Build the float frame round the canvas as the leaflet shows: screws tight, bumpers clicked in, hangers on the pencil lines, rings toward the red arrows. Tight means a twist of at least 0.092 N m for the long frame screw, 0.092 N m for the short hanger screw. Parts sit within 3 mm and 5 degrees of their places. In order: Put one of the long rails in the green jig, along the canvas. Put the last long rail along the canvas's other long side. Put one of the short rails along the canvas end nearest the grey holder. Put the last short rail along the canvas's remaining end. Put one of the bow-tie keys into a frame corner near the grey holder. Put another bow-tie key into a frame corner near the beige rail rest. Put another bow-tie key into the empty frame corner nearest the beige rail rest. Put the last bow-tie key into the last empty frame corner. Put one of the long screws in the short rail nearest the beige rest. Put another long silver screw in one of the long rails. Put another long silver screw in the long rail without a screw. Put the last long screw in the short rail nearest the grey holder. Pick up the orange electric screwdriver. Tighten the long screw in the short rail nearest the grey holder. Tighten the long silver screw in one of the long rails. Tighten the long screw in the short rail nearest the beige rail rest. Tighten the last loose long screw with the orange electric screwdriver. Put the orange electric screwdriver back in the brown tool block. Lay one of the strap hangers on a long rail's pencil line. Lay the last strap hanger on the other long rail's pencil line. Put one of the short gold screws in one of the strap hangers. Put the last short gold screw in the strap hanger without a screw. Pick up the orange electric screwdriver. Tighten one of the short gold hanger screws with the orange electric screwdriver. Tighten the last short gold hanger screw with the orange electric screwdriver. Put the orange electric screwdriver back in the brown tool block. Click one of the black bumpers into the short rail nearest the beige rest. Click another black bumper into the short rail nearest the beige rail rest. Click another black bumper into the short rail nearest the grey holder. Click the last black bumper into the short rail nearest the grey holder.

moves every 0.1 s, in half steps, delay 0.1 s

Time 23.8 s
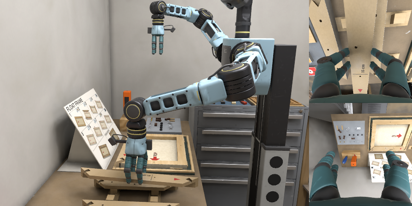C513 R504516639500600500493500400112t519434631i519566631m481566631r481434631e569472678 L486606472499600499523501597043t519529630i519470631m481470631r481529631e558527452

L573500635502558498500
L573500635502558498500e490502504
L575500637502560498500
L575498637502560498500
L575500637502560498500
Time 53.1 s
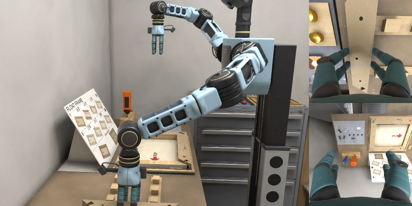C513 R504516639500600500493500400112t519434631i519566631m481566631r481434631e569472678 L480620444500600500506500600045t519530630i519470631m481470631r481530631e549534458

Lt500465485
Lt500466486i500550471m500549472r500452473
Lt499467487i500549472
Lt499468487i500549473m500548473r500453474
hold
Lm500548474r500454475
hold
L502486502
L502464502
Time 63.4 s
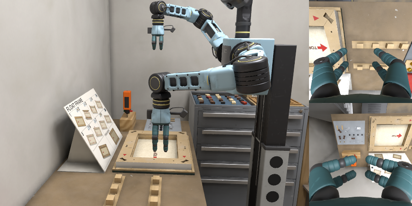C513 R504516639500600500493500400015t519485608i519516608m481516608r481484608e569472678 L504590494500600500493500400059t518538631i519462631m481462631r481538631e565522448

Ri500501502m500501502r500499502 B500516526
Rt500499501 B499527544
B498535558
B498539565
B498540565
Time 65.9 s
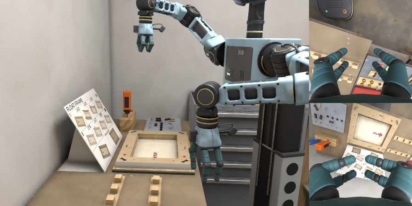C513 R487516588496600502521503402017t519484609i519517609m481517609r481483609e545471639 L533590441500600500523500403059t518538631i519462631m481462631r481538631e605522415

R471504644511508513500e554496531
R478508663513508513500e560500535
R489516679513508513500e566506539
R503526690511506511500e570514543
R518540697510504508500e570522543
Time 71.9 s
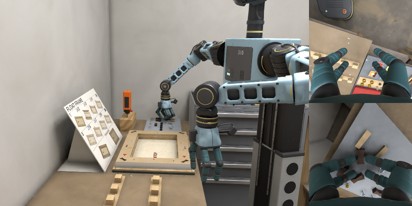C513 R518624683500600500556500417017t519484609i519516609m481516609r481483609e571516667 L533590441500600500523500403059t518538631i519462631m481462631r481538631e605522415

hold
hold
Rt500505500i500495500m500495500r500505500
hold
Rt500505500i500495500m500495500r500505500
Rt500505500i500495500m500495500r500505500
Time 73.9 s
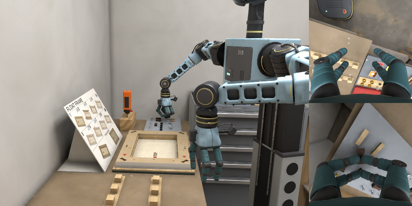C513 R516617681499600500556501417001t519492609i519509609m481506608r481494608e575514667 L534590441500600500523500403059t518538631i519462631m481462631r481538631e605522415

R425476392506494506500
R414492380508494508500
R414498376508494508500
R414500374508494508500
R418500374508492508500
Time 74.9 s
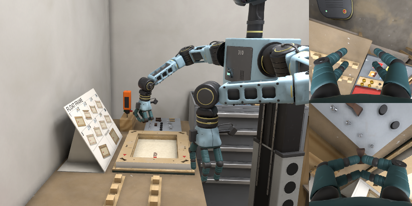C513 R482613634490599511562515423001t519492609i519509609m481506608r481494608e547523659 L533590441500600500523500403059t518538631i519462631m481462631r481538631e605522415

R424502388508494508500
R446508417
R468514452504496504500
R487512481
hold
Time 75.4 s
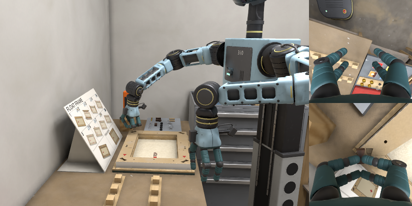C513 R467615612486598516565521427001t519492609i519509609m481506608r481494608e529528645 L533590441500600500523500403059t518538631i519462631m481462631r481538631e605522415

hold
hold
hold
hold
hold
hold
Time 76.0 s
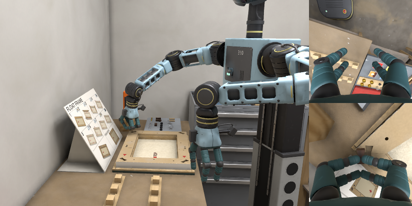C513 R466616612486598516565522427001t519492609i519509609m481506608r481494608e529528644 L533590441500600500523500403059t518538631i519462631m481462631r481538631e605522415

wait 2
R510502496496500504500
R516504493492500506500
R517508489
R516510491
R510510494
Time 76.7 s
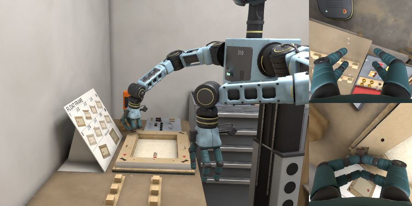C513 R469617610483598513564521426001t519492609i519509609m481506608r481494608e531528646 L534590441500600500523500403059t518538631i519462631m481462631r481538631e605522415

R506510496
hold
R502504500
R504502498
hold
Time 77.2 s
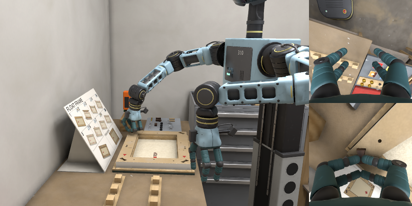C513 R469619609483598513564521426001t519492609i519510609m481506608r481494608e531529646 L533590441500600500523500403059t518538631i519462631m481462631r481538631e605522415

R506502496498500498500
R504500498494500496500
R504500500488500491500
R502500502481500485500
R502502502477500479500
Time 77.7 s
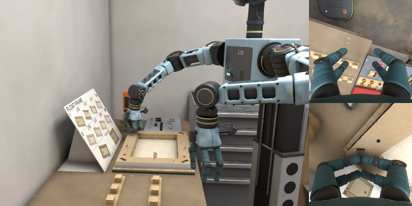C513 R470619609486599509565516426001t519492609i519509609m481506608r481494608e531529646 L533590441500600500523500403059t518538631i519462631m481462631r481538631e605522415

R500502502477500479500
R498502502481500483500
R498500502488500491500
hold
hold
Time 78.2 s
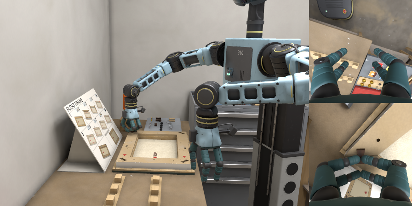C513 R469620609499600495566497425001t519492609i519509609m481506608r481494608e530530645 L533590441500600500523500403059t518538631i519462631m481462631r481538631e605522415

hold
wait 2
R502500502
hold
R502500502500500498500
R502500502
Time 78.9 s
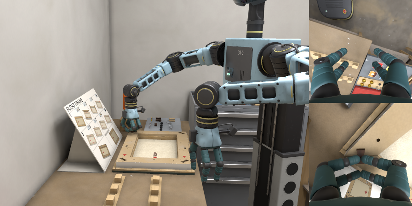C513 R469620609499600494566496425001t519492609i519509609m481506608r481494608e530530645 L534590441500600500523500403059t518538631i519462631m481462631r481538631e605522415

hold
hold
R502500502502500504500
R502502502504500506500
hold
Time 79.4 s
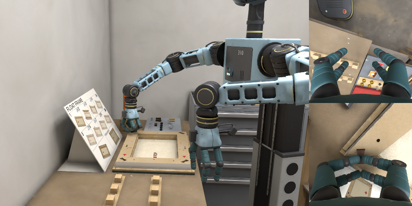C513 R469620609499600495566497425001t519492609i519509609m481506608r481494608e530530645 L533590441500600500523500403059t518538631i519462631m481462631r481538631e605522415

R502504502
hold
hold
hold
Rt500502499m500498499r500502499
Rt500501500i500499500m500499500r500501500
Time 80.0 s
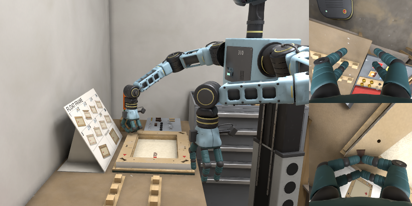C513 R469620609497600496566499425001t519492609i519509609m481506608r481494608e530530645 L534590441500600500523500403059t518538631i519462631m481462631r481538631e605522415

Rt500499500i500501500m500501500r500499500
Rt500496500i500504500m500503500r500497500
Rt500494500i500506500m500505500r500495500
Rt500493500i500509500m500508500r500492500
R502498500t500493500m500507500r500493500
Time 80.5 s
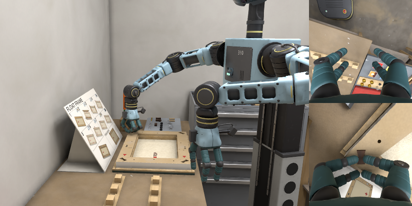C513 R469621609497600496566499425009t519488609i519513609m481510609r481490609e530530645 L533590441500600500523500403059t518538631i519462631m481462631r481538631e605522415

Rt500494500m500505500r500495500
Ri500501500
Rt500500501i500498500
R502494502t500502500
R504470506500496500500
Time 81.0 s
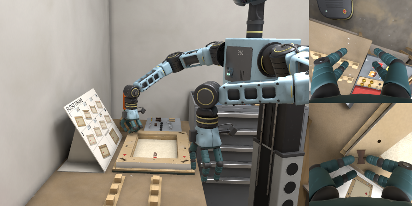C513 R469621609497600496566499425020t519482609i519518609m481516609r481484609e530530645 L533590441500600500523500403059t518538631i519462631m481462631r481538631e605522415

R511448515500488500500
R530448547502462502500
R550464580504434502500
R567484605504412502500
R572496613504404500500
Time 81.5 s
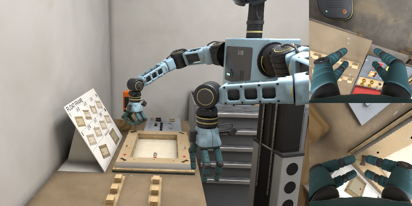C513 R475612618497600497583501444017t519483609i519517609m481516609r481484609e536526652 L533590441500600500523500403059t518538631i519462631m481462631r481538631e605522415

R574500615504404500500
R572502613504404500500
R572500613504404500500
R572500613504402500500
R572500615504402500500
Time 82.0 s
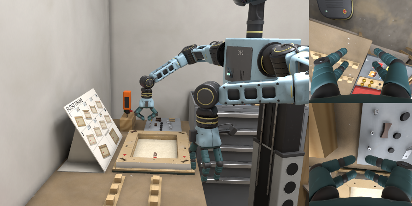C513 R490612643498600498599502513017t519483609i519517609m481516609r481484609e554521662 L533590441500600500523500403059t518538631i519462631m481462631r481538631e605522415

R574502615504402498500
R572500613504402498500
R571502611502404500500e557482511
R565516603502412500500e542490508
R558530589502424500500e524498505
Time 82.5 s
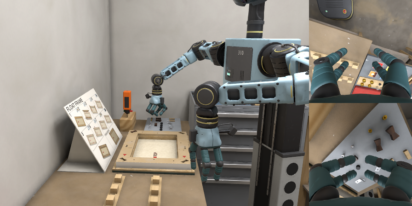C513 R507614669500600499561501579017t519483609i519517609m481516609r481484609e570515667 L533590441500600500523500403059t518538631i519462631m481462631r481538631e605523415

R539536560502448500500e502504502
R519532529
R506520508
R502508500502498500500
hold
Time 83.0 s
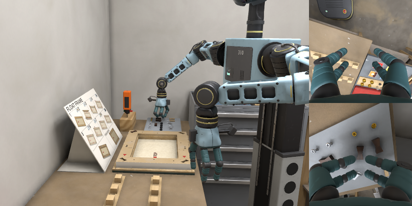C513 R512620677500600500541500591017t519483609i519517609m481516609r481484609e570515667 L533590441500600500523500403059t518538631i519462631m481462631r481538631e605522415

hold
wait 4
R502500498
hold
hold
hold
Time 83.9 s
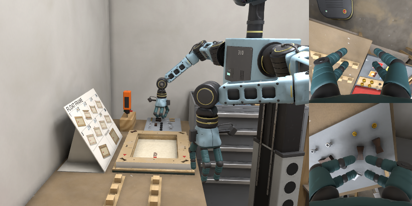C513 R512620677500600500541500591017t519483609i519517609m481516609r481484609e570515667 L533590441500600500523500403059t518538631i519462631m481462631r481538631e605522415

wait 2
R502510498
R502522498500502500500
R502526500
R500520500
R500512500500500500500
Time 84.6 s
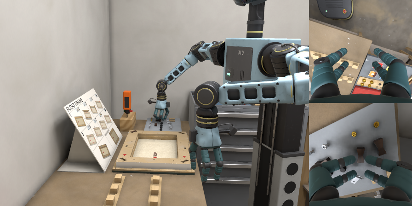C513 R512624677500600500542500591017t519483609i519517609m481516609r481484609e567517666 L533590441500600500523500403059t518538631i519462631m481462631r481538631e605522415

hold
hold
hold
Rt500505500i500495500m500495500r500505500
hold
Rt500505500i500495500m500495500r500505500
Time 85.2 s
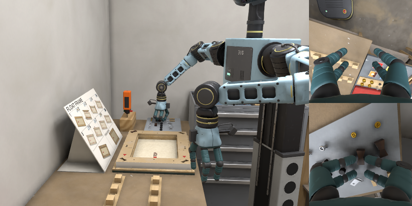C513 R512624677500600500541500591010t519487609i519514609m481513609r481487609e566517666 L533590441500600500523500403059t518538631i519462631m481462631r481538631e605522415

Rt500505500i500495500m500495500r500505500
Rt500505500i500495500m500495500r500505500
Rt500505500i500495500m500495500r500505500
Rt500499500i500501500m500495500r500505500
Rt500501499i500498498m500499499r500501499
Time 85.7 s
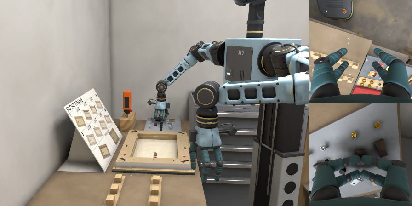C513 R511624677500600500542500591002t519492609i519510610m481507609r481493609e567517666 L534590441500600500523500403059t518538631i519462631m481462631r481538631e605522415

Rt500502497i500496496m500498497r500502497
Rt500503498i500496497
Ri500496498m500497498r500503498
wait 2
R502476500
R500452492
R492436462498504500500
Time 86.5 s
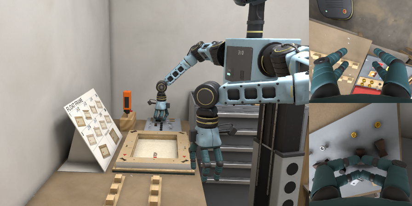C513 R511622677500600500542500591001t519492609i519509609m481506608r481494608e569516667 L533590441500600500523500403059t518538631i519462631m481462631r481538631e605522415

R482436423496506502500
R472456385496508502500
R465478362496510504500
R461494348496512504500
R458498344494512504500
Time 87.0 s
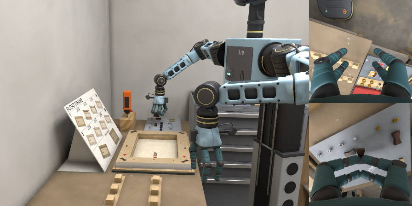C513 R507613660499600499546502589001t519492608i519509609m481506608r481494608e570514667 L534590441500600500523500403059t518538631i519462631m481462631r481538631e605522415

R460498344494512504500
R462500346494512504500
R462500346494512504500
R460500344492512504500
R460500346494512504500e406530455
